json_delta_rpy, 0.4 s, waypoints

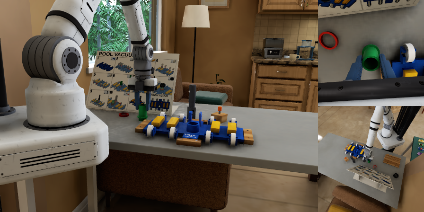R 442 272 878, 0 0 -100, 71 -71 0, 34. Base. Camera -60 -752 1169, 48 84 -24, 87 -49 2

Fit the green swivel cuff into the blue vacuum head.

{"arm": {"position": {"x": 0.1, "y": 0.0, "z": 5.8}, "rotation": {"roll": 0.0, "pitch": -0.1, "yaw": 0.0}, "grip": 0.20}, "base": {"forward": 0.2, "left": 0.1, "turn_left": 0.0}}
